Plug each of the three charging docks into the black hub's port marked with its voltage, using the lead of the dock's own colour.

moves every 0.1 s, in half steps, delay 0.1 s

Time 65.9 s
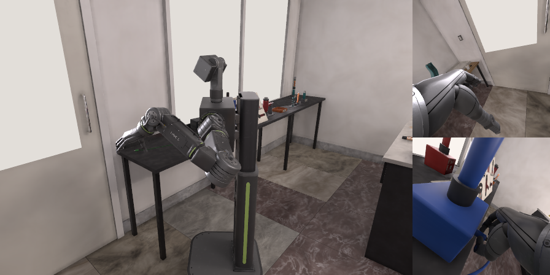C520 R571680774497597525564483575003t513528591i515550592m505537553r491537547l482535543e521601696 L427601484484594531599514507081t513510603i518411604m503410605r489410602l476412586e513602439

Rt500498500i499503500
Rt500495500i499506500m500499503r500498502l500499501
Rt501495500m500500505r500499503l501498504
Rt501498500i500503499m500500506r500498505l500499503
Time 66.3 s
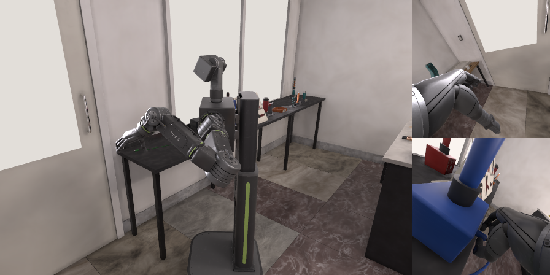C520 R571680774497597525564483575010t513523591i514555592m505537555r491535548l482534544e521601696 L427601484484594531599514507081t513510603i518411604m503410605r489410602l476412586e513602439

Rt501500500m500500505r500499503l501499505
R503498497m500500504r500498503l500499503
R507498490m500500503r500499503l501499503
R509498490t501501500i500499500m500500502r500500504l500500502
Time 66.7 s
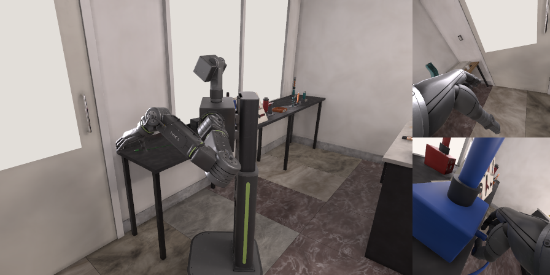C520 R571680774497597525564483575010t514523591i515556591m505537561r491534553l482533548e521601696 L427601484484594531599514507081t513510603i518411604m503410605r489410602l476412586e513602439

Rt501506498i501495498m500499500r500500502l500500501
Rt500501499i500499499m500500501r500500502l500500501
Rt501506498i501494498m500500499r500500499l501500499
Rt500498501i500500501m500500501r500500501l501500500
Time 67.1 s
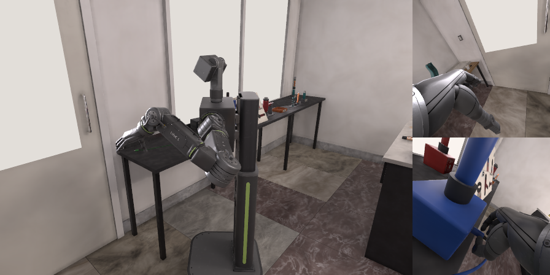C520 R572680773497597525564483575006t515526589i515553590m505537562r491534555l482533550e521601696 L427601484484594531599514507081t513510603i518411604m503410605r489410602l476412586e513602439

Rt500503499i500495499m500500499r500500499l500500499
Rt500500501i500500501m500500501r500500501l500500501
Rt500504498i500495498m500500499r500500499l500501500
Rt501509496i502491496m500500498r500500498l500500498
Rt502514493i503487493m500500497l501500498
Rt502518490i503483490m500500497r500500498l501500498
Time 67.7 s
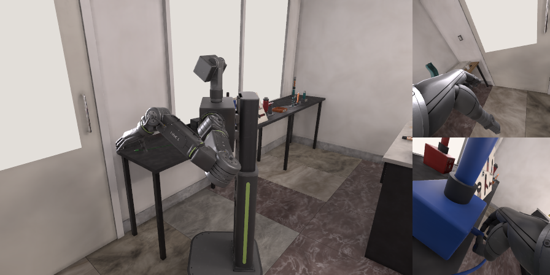C520 R572680773497597525564483575002t515528590i516550590m505536560r491534554l482533548e521601696 L427601484484594531599514507081t513510603i518411604m503410605r489410602l476412586e513602439

Rt502518489m500500497r500500498l501500498
Rt502520488i504482488r500500498
Rt502520487m500500497r500500498l500500498
Ri503481487r500500498l500500498
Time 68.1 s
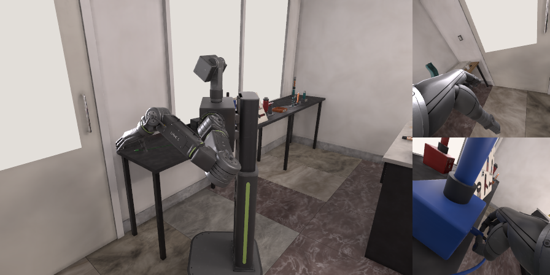C520 R572680773497597525564483575002t515529591i516549591m505536557r492533551l483533546e521601696 L427601484484594531599514507081t513510603i518411604m503410605r489410602l476412586e513602439

R499500498i504481487m500500498r500500498
hold
Rm500501498r500501498l500501499
hold
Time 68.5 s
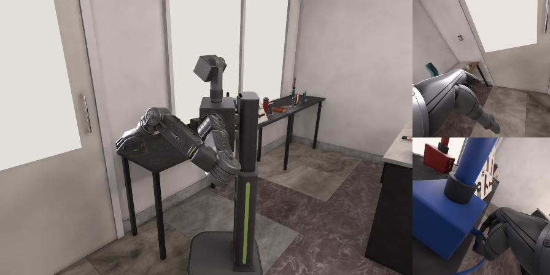C520 R572680773497597525564483575002t515528591i515549592m505537554r492533549l482533544e521601696 L427601484484594531599514507081t513510603i518411604m503410605r489410602l476412586e513602439

hold
hold
Rr500501499l500501499
R498500501
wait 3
R496500502
R495500502500502500500
R491500504
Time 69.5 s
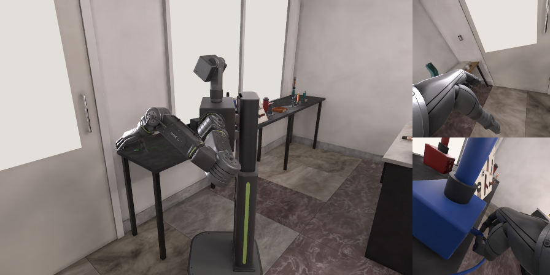C520 R572680773497597525564483575002t515528591i515549592m505537553r492535547l482535543e521601696 L427601484484594531599514507081t513510603i518411604m503410605r489410602l476412586e513602439

R492500506503502503500
R490500507504502505500
R492500506504504505500
R489500505503508503500
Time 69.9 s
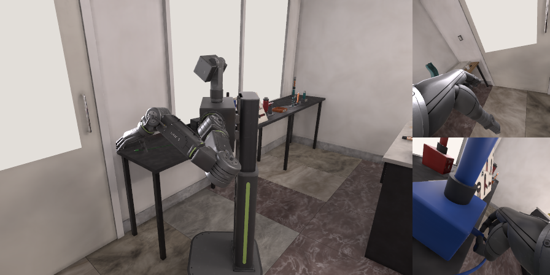C520 R572680773496596526566483573002t513529591i515549592m505537553r492535547l482535543e521601696 L427601483484594531599514507081t513510603i518411604m503410605r489410602l476412586e513602439

R488500503503512501500
R486500504499512498500
R489498505496506495500
R490498507493500494500
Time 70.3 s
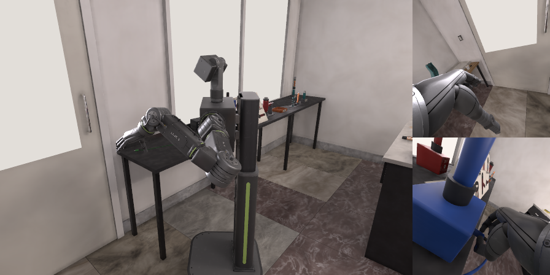C520 R571680773497596527570483569002t513529591i515550592m505537553r492535547l482535543e520600696 L427601483484594531599514507081t513510603i518411604m503410605r489410602l476412586e513602439

R490496507493494494500
R491496508492492492500
R492496506492492492500
R492496506493496494500
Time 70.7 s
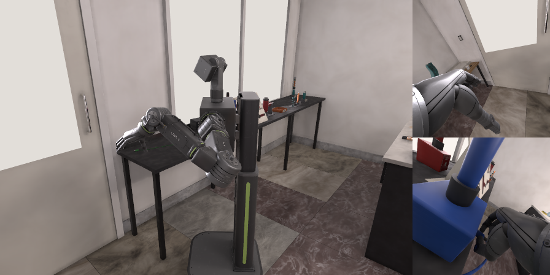C520 R571680774500597523568483571002t513529591i515550592m505537553r492535547l482535543e520600696 L427601483484594531599514507081t513510603i518411604m503410605r489410602l476412586e513602439

R491496504496502495500
R491498504499506498500
R489498505502508499500
R491500504503504503500
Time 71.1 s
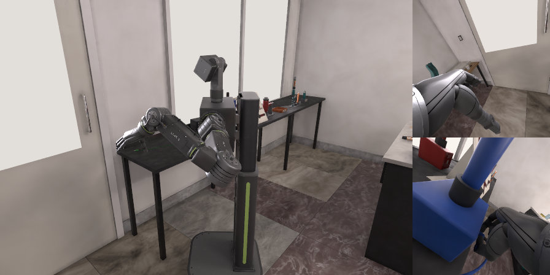C520 R571680774503598521569483571002t513529591i515550592m505537553r492535547l482535543e520600696 L427601483484594531599514507081t513510603i518411604m503410605r489410602l476412586e513602439

R491500504504500505500
R493502503505496507500
hold
Rt506520487i505481485r500501500
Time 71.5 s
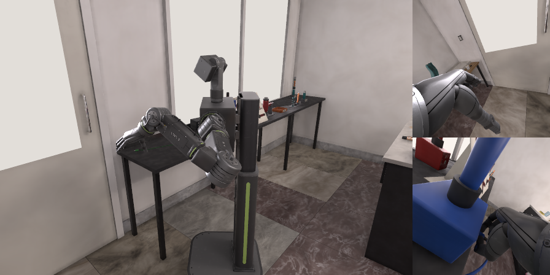C520 R571680774500597523569483570002t513529591i515550592m505537553r492535547l482535543e520600696 L427601483484594531599514507081t513510603i518411604m503410605r489410602l476412586e513602439

hold
hold
R491500504502498499500
hold
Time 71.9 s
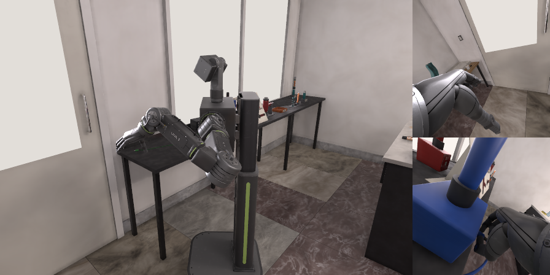C520 R571680774500597523569483570002t513529591i515550592m505537553r492536547l482535543e520600696 L427601483484594531599514507081t513510603i518411604m503410605r489410602l476412586e513602439

hold
hold
hold
R495500502
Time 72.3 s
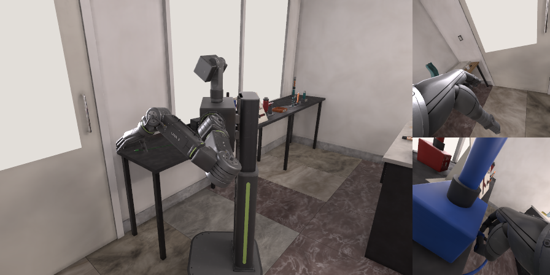C520 R571680774500597524569483571002t513529591i515550592m505537553r492536547l482535543e520600696 L427601483484594531599514507081t513510603i518411604m503410605r489410602l476412586e513602439

R497500499t505516491i504484490
Rt501506497i501494497
R497500499t500499500i500501500
Rt500498500
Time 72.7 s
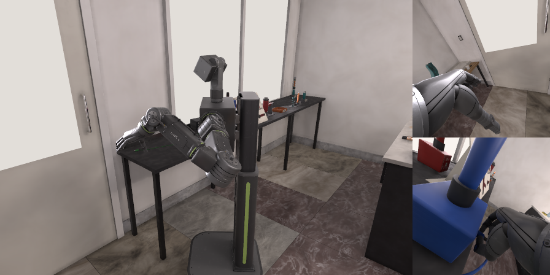C520 R571680774500597524569483571002t513529591i515550592m505537553r492536547l482535543e520600696 L427601484484594531599514507081t513510603i518411604m503410605r489410602l476412586e513602439

Rt500497500i500502500
Rt500496500i500503500
Rt500494500i499506500m500500501r500499501l500499501
Ri499506499m500499505r500499504l500500502
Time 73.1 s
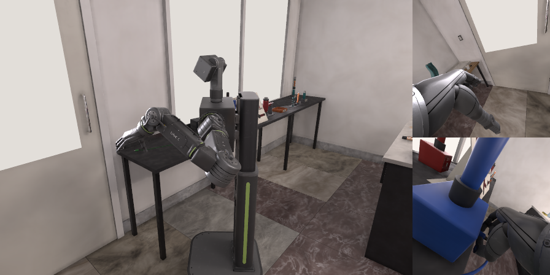C520 R570680774500597524568483571007t513526590i515553592m505537553r492536547l482535543e520600696 L427601484484594531599514508081t513510603i518411604m503410605r489410602l476412586e513602439

Rt501496500m500499506r500499503l500498504
Ri500501499m500499506r500499506l500499502
Rm500500505l501499504
Rr500499504l501499504
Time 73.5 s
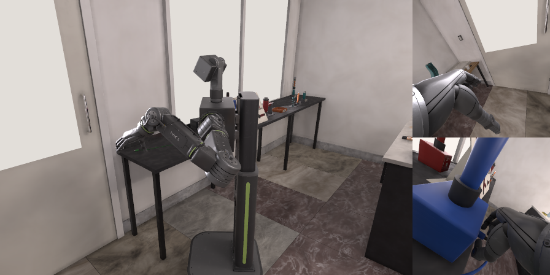C520 R570680774500597524569483571013t514521590i514558591m505536560r492534552l482533546e520600696 L427601484484594531599514507081t513510603i518411604m503410605r489410602l476412586e513602439

hold
hold
R502490495
R504478489501500502500
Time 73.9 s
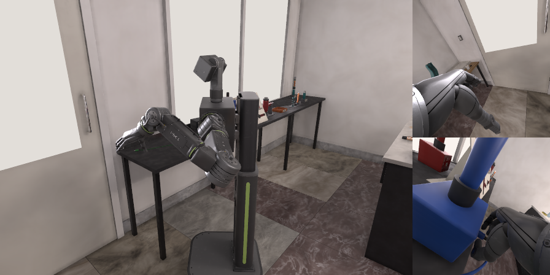C520 R570680774500597524569483571013t514521590i514557591m505536562r492533555l482532550e520600696 L427601484484594531599514507081t513510603i518411604m503410605r489410602l476412586e513602439

R511456475502498505500
R519438459506494508500
R518428437509490511500
R509428422511488515500
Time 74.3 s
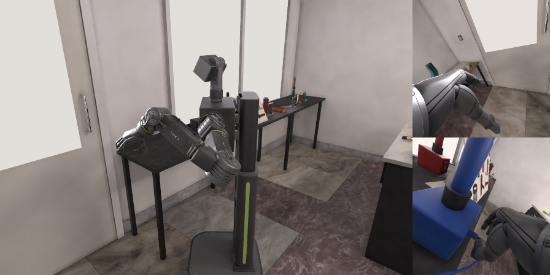C520 R572673769496597526568484572013t514521590i514557591m505536562r492533555l482532550e515593697 L427601484484594531599514507081t513510603i518411604m503410605r489410602l476412586e513602439

R477442412502490514500
R443458411494494511500
R412476414484496509500
R394486418479496507500
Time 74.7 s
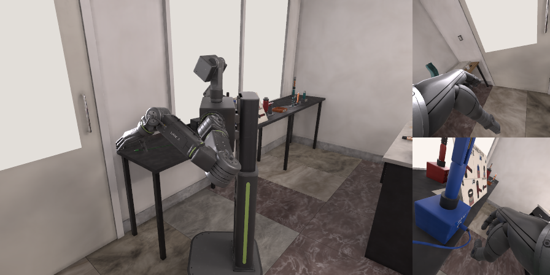C520 R568663756488596527565487575013t514521590i514557591m505536562r492533555l482532550e504582696 L427601484484594531599514508081t513510603i518411604m503410605r489410602l476412586e513602439

R385492422476496504500
R380494426472498501500
R379496429471498500500
R378496431471496500500
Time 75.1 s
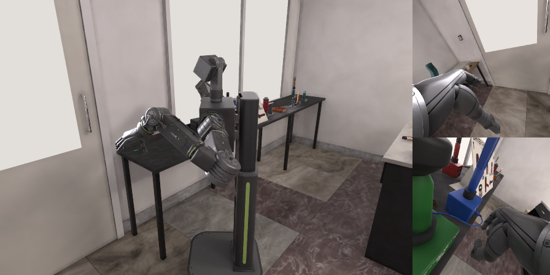C520 R549662743486598515565498576013t514521590i514557591m505536562r492533555l482532550e492569691 L427601484484594531599514507081t513510603i518411604m503410605r489410602l476412586e513602439

R376496432471496500500
R377498434471494500500
R376498437472492501500
R375498439473490503500
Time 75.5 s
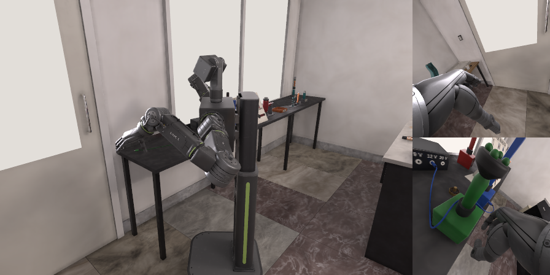C520 R529662731487599500563509577013t514521590i514557591m505536562r492533555l482532550e482559684 L427601484484594531599514507081t513510603i518411604m503410605r489410602l476412586e513602439

R374498442476488504500
R374498446476486506500
R372498452479482507500
R369498455481476511500
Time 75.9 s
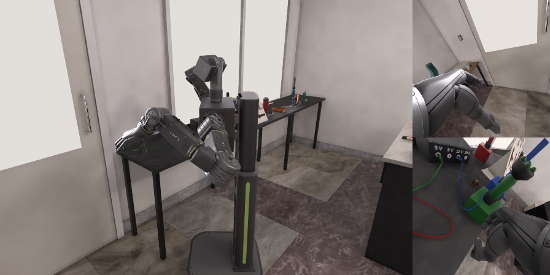C520 R508661721485598486558520579013t514521590i514557591m505536562r492533555l482532550e480549677 L426601484484594531599514507081t513510603i518411604m503410605r489410602l476412586e513602439

R368496462482472514500
R368496469485468520500
R371496480486466524500
R377496489488464527500
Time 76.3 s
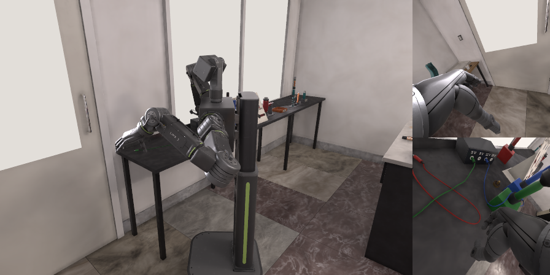C520 R486661715481595474543532585013t514521590i514557591m505536562r492533555l482532550e485544675 L426601483484594531599514507081t513510603i518411604m503410605r489410602l476412586e513602439

R387496497489462529500
R398496506490462531500
R405498513490464533500
R411500517490464533500
